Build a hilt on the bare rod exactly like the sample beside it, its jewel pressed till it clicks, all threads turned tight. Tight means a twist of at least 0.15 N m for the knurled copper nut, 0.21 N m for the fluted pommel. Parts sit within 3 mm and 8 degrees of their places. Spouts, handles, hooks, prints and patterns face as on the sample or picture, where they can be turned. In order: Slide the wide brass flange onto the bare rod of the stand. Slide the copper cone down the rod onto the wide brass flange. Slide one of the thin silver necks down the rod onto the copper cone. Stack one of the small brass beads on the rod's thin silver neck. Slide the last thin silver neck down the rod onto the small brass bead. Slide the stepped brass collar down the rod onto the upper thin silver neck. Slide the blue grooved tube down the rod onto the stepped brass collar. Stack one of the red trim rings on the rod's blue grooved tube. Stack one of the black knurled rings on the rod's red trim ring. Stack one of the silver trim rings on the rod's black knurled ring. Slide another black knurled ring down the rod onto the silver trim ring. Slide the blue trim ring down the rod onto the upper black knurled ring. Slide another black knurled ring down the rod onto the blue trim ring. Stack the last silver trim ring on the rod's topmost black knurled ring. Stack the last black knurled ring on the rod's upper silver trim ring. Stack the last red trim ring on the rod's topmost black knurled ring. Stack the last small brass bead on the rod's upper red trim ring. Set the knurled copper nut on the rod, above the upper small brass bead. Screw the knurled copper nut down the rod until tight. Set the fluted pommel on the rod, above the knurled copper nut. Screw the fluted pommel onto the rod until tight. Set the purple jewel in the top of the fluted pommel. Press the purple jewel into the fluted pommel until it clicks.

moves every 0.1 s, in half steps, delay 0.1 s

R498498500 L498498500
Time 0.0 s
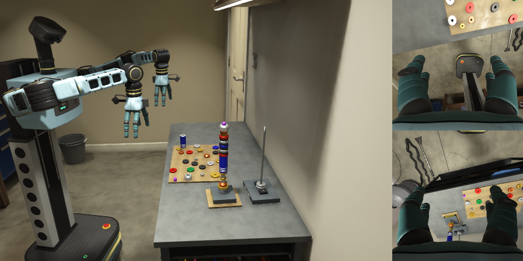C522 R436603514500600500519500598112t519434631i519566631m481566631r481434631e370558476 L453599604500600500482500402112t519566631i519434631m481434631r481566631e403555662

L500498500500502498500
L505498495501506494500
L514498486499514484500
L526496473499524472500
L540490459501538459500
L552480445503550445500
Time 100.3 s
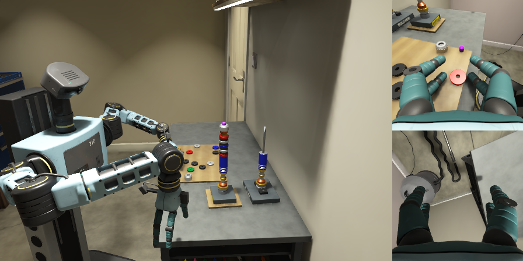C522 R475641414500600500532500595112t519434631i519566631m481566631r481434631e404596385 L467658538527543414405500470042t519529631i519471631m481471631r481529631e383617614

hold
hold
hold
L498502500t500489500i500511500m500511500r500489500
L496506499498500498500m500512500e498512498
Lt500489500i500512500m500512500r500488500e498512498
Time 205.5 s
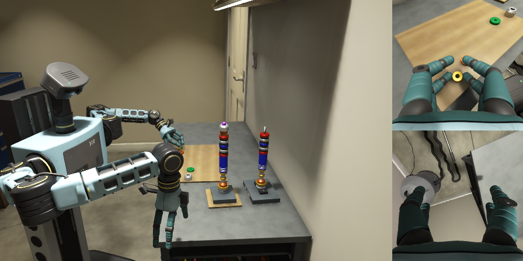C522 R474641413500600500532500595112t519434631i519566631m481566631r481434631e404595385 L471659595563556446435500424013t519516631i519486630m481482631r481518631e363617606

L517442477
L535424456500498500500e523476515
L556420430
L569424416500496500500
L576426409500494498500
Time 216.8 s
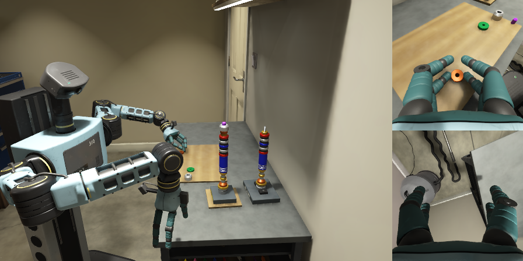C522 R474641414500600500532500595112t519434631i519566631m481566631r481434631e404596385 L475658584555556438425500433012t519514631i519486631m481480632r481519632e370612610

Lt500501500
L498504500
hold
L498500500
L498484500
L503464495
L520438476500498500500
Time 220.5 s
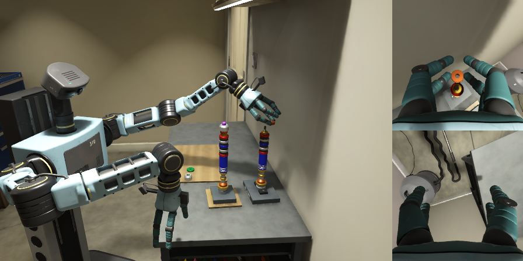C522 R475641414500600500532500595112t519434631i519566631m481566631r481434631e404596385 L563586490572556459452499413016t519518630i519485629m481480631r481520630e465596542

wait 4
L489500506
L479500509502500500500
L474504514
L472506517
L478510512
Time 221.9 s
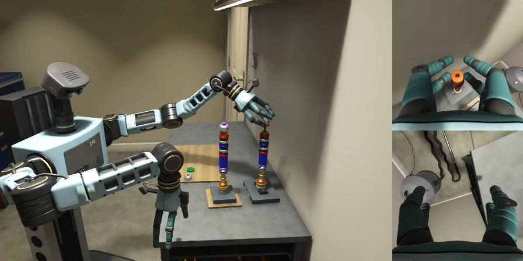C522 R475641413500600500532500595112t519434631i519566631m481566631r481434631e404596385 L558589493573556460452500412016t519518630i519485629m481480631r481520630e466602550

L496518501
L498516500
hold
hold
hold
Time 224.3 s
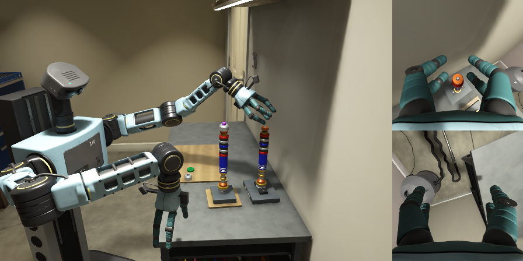C522 R474641413500600500532500595112t519434631i519566631m481566631r481434631e404596385 L558585493573556460452500412037t519526631i519473631m481474631r481526631e466599548

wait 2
R498498500 L496500501
R498494500
R498490500e504494501 Le502502498
R498486500e504488501 L498500500e504500499
R498480500e502482502 Le505498503
R498476500e502476502 Le503496508
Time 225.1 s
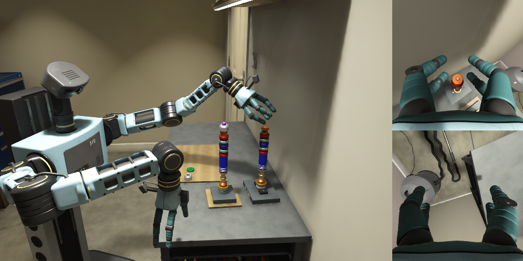C522 R475639413500600500532500595112t519434631i519566631m481566631r481434631e404595385 L558585492573556460452500413037t519526631i519473631m481474631r481526631e466599548

R498470500e502472502 Le504494510
R498464500e502466502 Le504492512
R498460500e502462502 Le502490512
R498456500e502458502 Le502488514
R498452500e502456502 Le502486514
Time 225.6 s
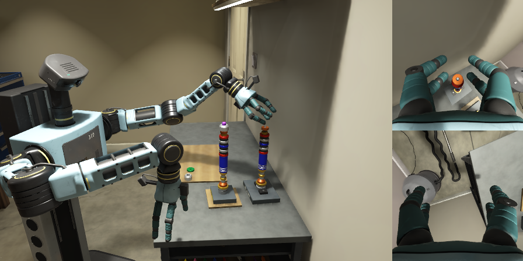C522 R475633413500600500532500595112t519434631i519566631m481566631r481434631e404588385 L558585492573556460452501412037t519526631i519473631m481474631r481526631e467598551

R498450502e502452502 Le500484514
R496448503e502450502 L496502501e500482514
R496444501e503446504 Le498480514
R498442500e503448504 Le498480512
R498440500e505448503 Le498480511
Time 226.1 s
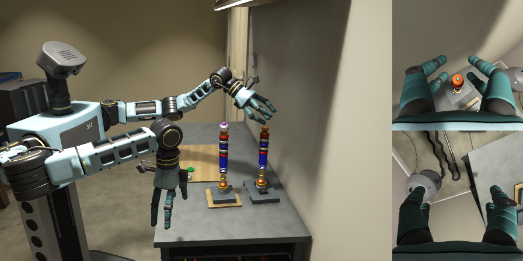C522 R474623414500600500532500595112t519434631i519566631m481566631r481434631e404578385 L558585493573556460452500412037t519526631i519473631m481474631r481526631e467595555

R498442500e505446503 Le498478511
R498442500e503444504 Le496476511
R498442500e503446504 Le496474511
R498442500e503448504 L498498500e495474509
R496444501e505450503 Le495474507
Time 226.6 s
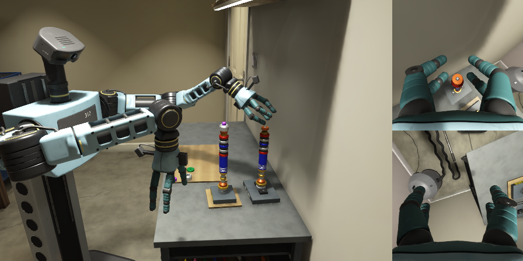C522 R475610413500600500532500595112t519434631i519566631m481566631r481434631e404566385 L558585493573556460452500412037t519526631i519473631m481474631r481526631e466590558

R498446500e502450502 Le495474507
R498450500e502450502 Le495474507
R498452500e502450502 Le495474507
R496454501e502452502 Le495474505
R496458501e502454502 Le495474505
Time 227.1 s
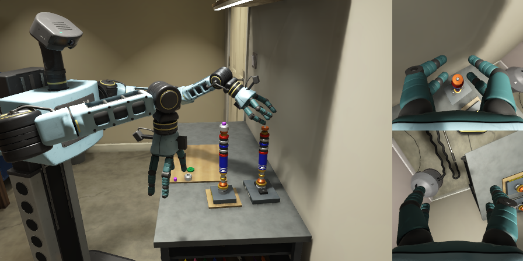C522 R475599413500600500532500595112t519434631i519566631m481566631r481434631e404555385 L558585493573556460452501412037t519526631i519473631m481474631r481526631e465585561

R498462500e504460501 Le494474503
R498468500e504466501 L496498501e496478503
R498472500e504474501 Le496482501
R498478500e502480502
R498482500e505486503 L498496500
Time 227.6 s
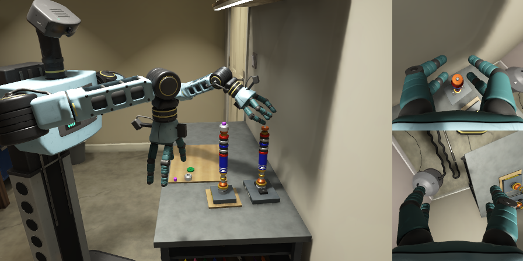C522 R475592414500600500532500595112t519434631i519566631m481566631r481434631e404547385 L558585493573556460452500412037t519526631i519473631m481474631r481526631e464580562

R498488500e503488504
R496492501e505494503
hold
hold
hold
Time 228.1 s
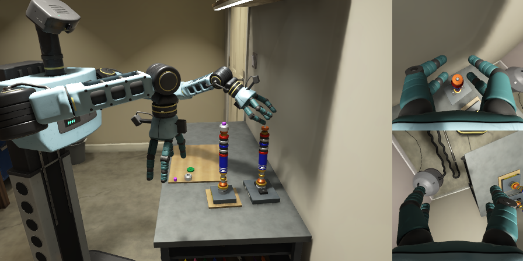C522 R475590414500600500532500595112t519434631i519566631m481566631r481434631e404545385 L558585492573556460452500412037t519526631i519473631m481474631r481526631e463579563

R498498500 L496498503
L497498507 B500500499
L498498511 B500500497
L496498515500498500500 B500501495
L497498519 B500501494
L496498523500496500500 B501501492
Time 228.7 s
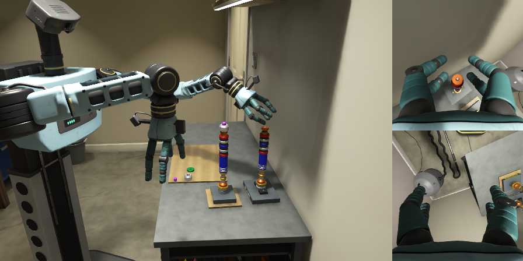C522 R474590413500600500533500594112t519434631i519566631m481566631r481434631e403545385 L558585492572556460451500413037t519526631i519473631m481474631r481526631e464579563

L495496529500494500500 B501501490
L496496535500494500500 B501501489
L497498541500494500500 B500501488
L496498547500494500500 B500501486
L494498552500492500500 B501501484
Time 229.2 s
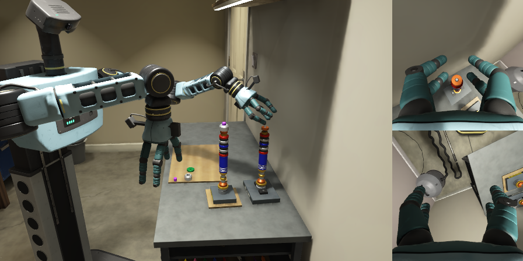C522 R471590409500600500537500593112t519434631i519566631m481566631r481434631e399545384 L558585492572556460451500413037t519526631i519473631m481474631r481526631e465579564

L493498556500490500500 B501501483
L495500558500490500500 B501502482
L494500562500490500500 B501502481
L494498566500490500500 B501502480
L493498570500490500500 B501502479
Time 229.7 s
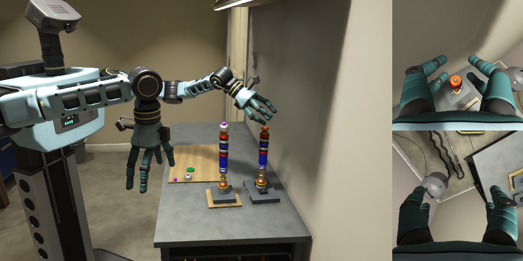C522 R465590402500600500543500590112t519434631i519566631m481566631r481434631e393545382 L558585491572556459451500413037t519526631i519473631m481474631r481526631e468580566

L493498572500488500500 B501502478
L494498576500488500500 B501502478
L494498578500488500500 B501502477
L493498580500488500500 B502502476
L493498580500488500500 B502502476
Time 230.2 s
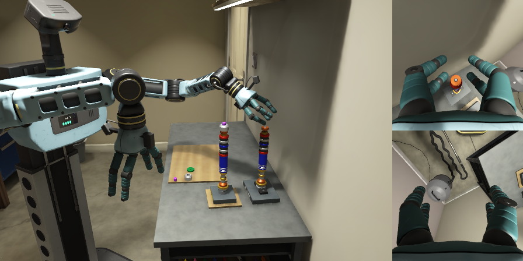C522 R458590395500600500550500586112t519434631i519566631m481566631r481434631e384545381 L558585491572556459451500413037t519526631i519473631m481474631r481526631e471579569

L493498580500488502500 B501502476
L493498580502486502500 B501502476
L491498582502486500500 B501503476
L493498580500486500500 B501503476
L493500580500488500500 B501502476
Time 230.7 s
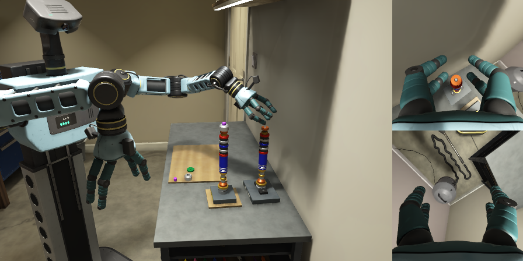C522 R449590387500600500558500581112t519434631i519566631m481566631r481434631e374545380 L558585492572556460451500413037t519526631i519473631m481474631r481526631e473575572

L493498580500488500500 B502502476
L492496576500488500500 B501502477
L494498574500488500500 B501502478
L493498572500488500500 B501502479
L493498570500488500500 B501502479
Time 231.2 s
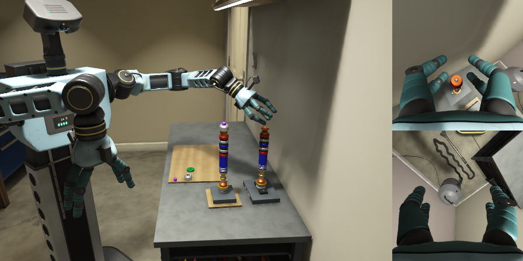C522 R440590381500600500565500576112t519434631i519566631m481566631r481434631e365545381 L558585492573556459451500413037t519526631i519473631m481474631r481526631e474568576

L493498568502490502500 B501502480
L492498564502490502500 B501502481
L493498560500492500500 B501501483
L495498556500492500500 B501501484
L494498552500492500500 B501501485
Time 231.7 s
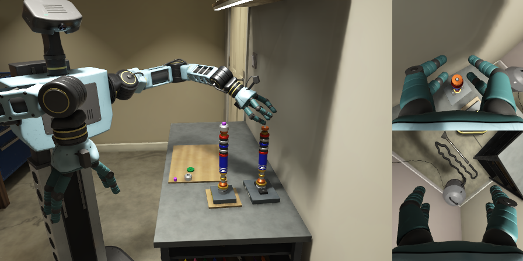C522 R432590377500600500570500571112t519434631i519566631m481566631r481434631e357545382 L558585492572556460451500413037t519526631i519473631m481474631r481526631e473558577

L494498548500492500500 B501502486
L495498543500492500500 B501501488
L496498539500494500500 B500501490
L495498531500494500500 B500501491
L494498527 B500501493
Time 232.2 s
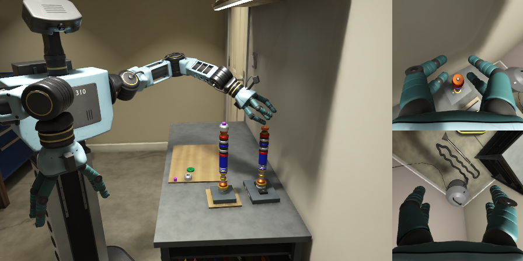C522 R427590374500600500574500568112t519434631i519566631m481566631r481434631e352545383 L558585493573556460452500412037t519526631i519473631m481474631r481526631e472550576

L495498521 B500500494
L496498515500498500500 B500500496
L497498509
hold
hold
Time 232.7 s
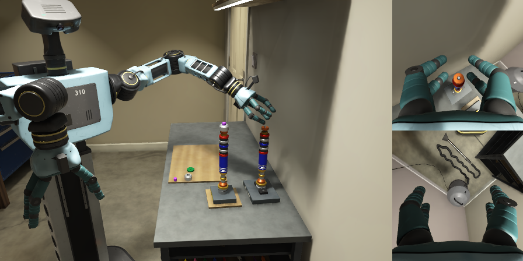C522 R425590373500600500575500566112t519434631i519566631m481566631r481434631e350545383 L558585494573556460452500412037t519526631i519473631m481474631r481526631e471547576

hold
hold
hold
L498498502489490510500
L501498504479480520500
L503500508463464536500
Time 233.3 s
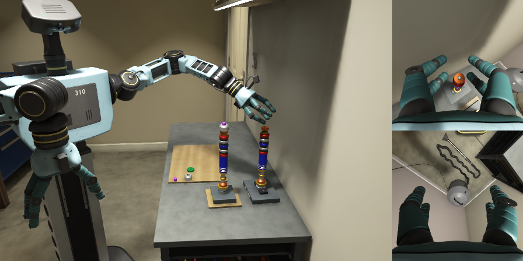C522 R425590373500600500575500567112t519434631i519566631m481566631r481434631e350545383 L558585494572557460454496411037t519526631i519473631m481474631r481526631e471547576

L506500509453450548500
L504504512443436558500
L504504513437424563500
L500506514436416567500
L496508513436410567500
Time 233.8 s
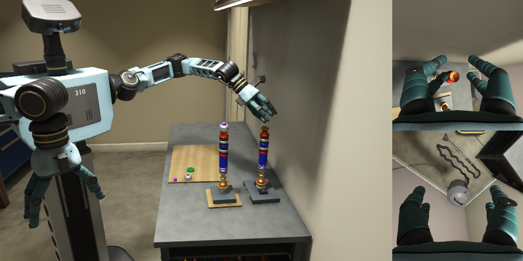C522 R425590373500600500575500566112t519434631i519566631m481566631r481434631e350545383 L560586496564568465503453412037t519526631i519473631m481474631r481526631e474551574

L492510511440406566500
L489508510443402564500
L487502506447398561500
L485496505451394559500
L482492501454392556500
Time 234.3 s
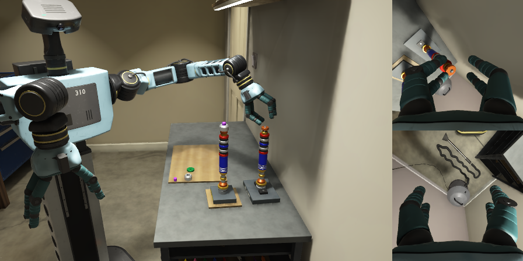C522 R425590373500600500575500566112t519434631i519566631m481566631r481434631e350545383 L558588499550582473575443466037t519526631i519473631m481474631r481526631e479557570

L482490499458390555500
L481490493464386552500
L480494491468384552500
L480498487473382549500
L481498485477380546500
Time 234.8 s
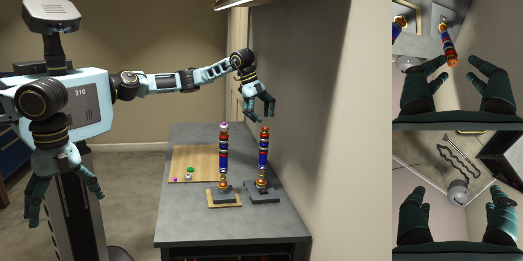C522 R425590373500600500575500566112t519434631i519566631m481566631r481434631e350545383 L555587498533593482585479549037t519526631i519473631m481474631r481526631e486566559

L485500480483378543500e528516423
L489500480486376541500
L492502477492376536500e522496423
L494502477495376533500e518488426
L498502478501382530500e514482425
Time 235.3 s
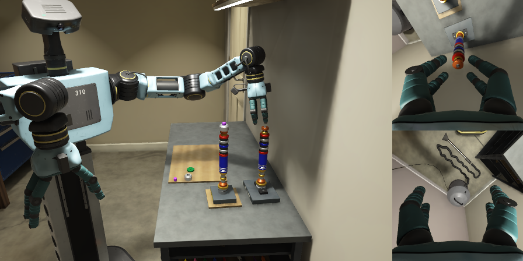C522 R425590373500600500575500566112t519434631i519566631m481566631r481434631e350545383 L552588494515599492516506598037t519526631i519473631m481474631r481526631e492569544

L501502480502392526500e511476431
L502500486505412519500e509470444
L502500489504434513500e505472459
L499498496503460508500e502482475
L498498498
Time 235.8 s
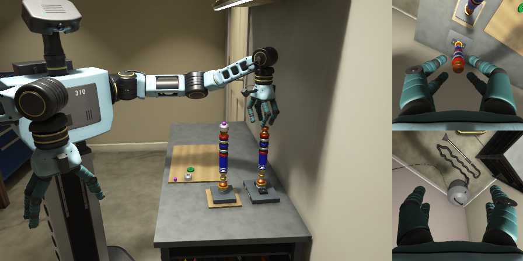C522 R425590373500600500575500566112t519434631i519566631m481566631r481434631e350545383 L553589491500600499451501587037t519526631i519473631m481474631r481526631e494564532

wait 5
L496498499
hold
hold
L496512501
L496526501
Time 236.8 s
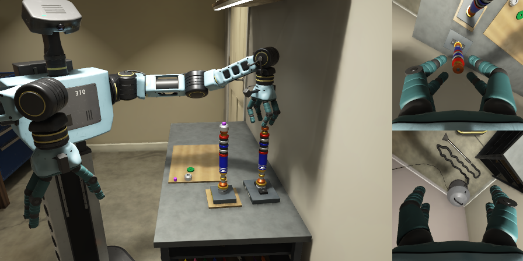C522 R425590373500600500575500566112t519434631i519566631m481566631r481434631e350545383 L553589490500600500447500584037t519526631i519473631m481474631r481526631e494563530

L496538501
L496540501
L496528501500500498500
hold
hold
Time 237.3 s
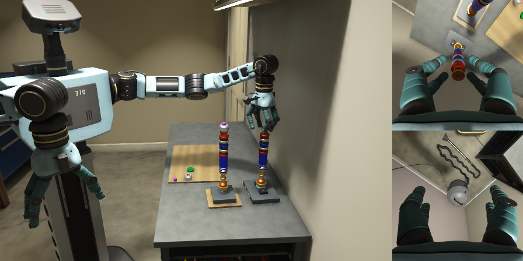C522 R425590373500600500575500566112t519434631i519566631m481566631r481434631e350545383 L553596490500600500447500584037t519526631i519473631m481474631r481526631e494566533

hold
hold
L496498503500498500500t500488500i500512500m500512500r500488500
L496496503500498502500
L496496503500500502500t500488500i500512500m500512500r500488500
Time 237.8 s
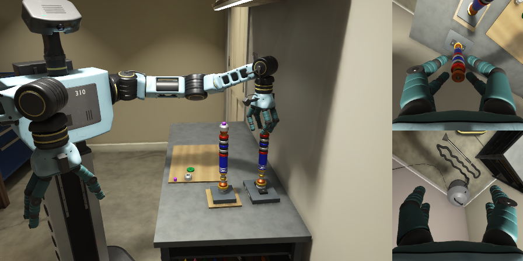C522 R425590373500600500575500566112t519434631i519566631m481566631r481434631e350545383 L553596490500600500446500584026t519521631i519478631m481478631r481522631e494567533

L496498503500506500500i500505500m500501500r500501500
L495500505500522500500t500499500i500501500m500504499r500496499
L495500507500542500500t500498498i500504498m500509497r500491497
L494498513500570500500t500496498i500507497m500511496r500488496
L495498517500594500500m500511496r500488496
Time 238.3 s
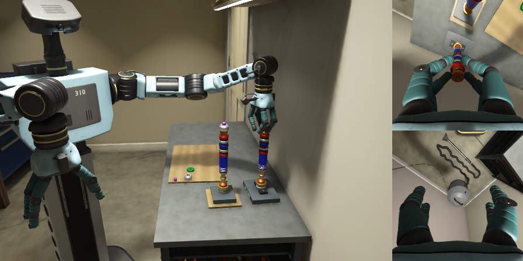C522 R425590373500600500575500566112t519434631i519566631m481566631r481434631e350545383 L553596491500600500459500591009t519512630i519487630m481481632r481520632e494567534

L495498521500616500500t500498499
L500498522500630500500
L504498522500638500500
L507498521500640500500
L511498518500640500500
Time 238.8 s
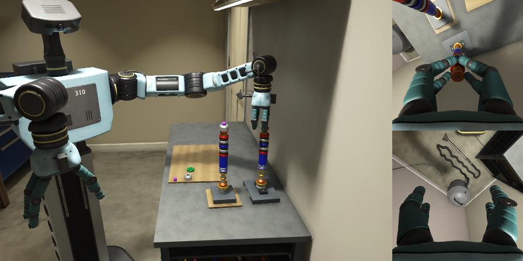C522 R425590373500600500575500566112t519434631i519566631m481566631r481434631e350545383 L553596495499600500543500590001t519509629i519492628m481481632r481520632e493566537

L514498514500640500500
L518498509500640498500
L519498507500642498500
L518498501500642498500
L518498497502640498500
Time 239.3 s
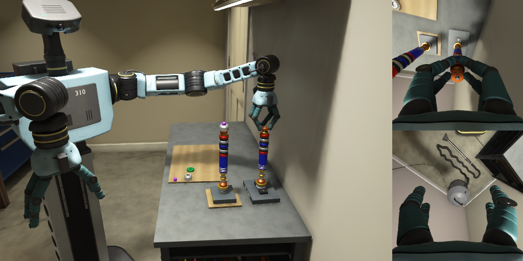C522 R425590373500600500575500567112t519434631i519566631m481566631r481434631e350545383 L556596498499600500599501510001t519509629i519492628m481480632r481519631e494564536

L517498493500640498500
L516498489500640500500
L512498486500634500500
L508498485500624498500
L504498485500602498500
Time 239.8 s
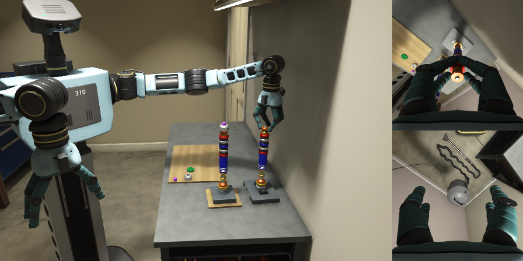C522 R425590373500600500575500566112t519434631i519566631m481566631r481434631e350545383 L561596496499600500563501422001t519509629i519492628m481481632r481519632e494561530

L502498488500578498500
L499498492500548500500
hold
hold
L496498501500502498500
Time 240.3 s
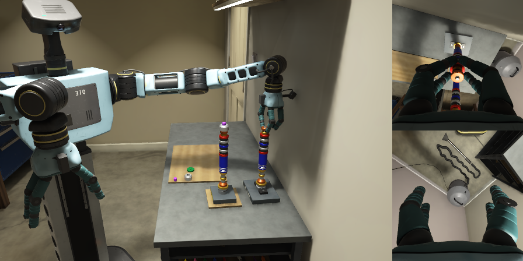C522 R425590373500600500575500566112t519434631i519566631m481566631r481434631e350545383 L562597494499600500523500403001t519509629i519492628m481480632r481519631e494559526

hold
hold
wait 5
Lt500503501i500497501m500508497r500492497
Lt500509502i500490502m500501499r500499499
Lt500514502i500484503m500496500r500505500
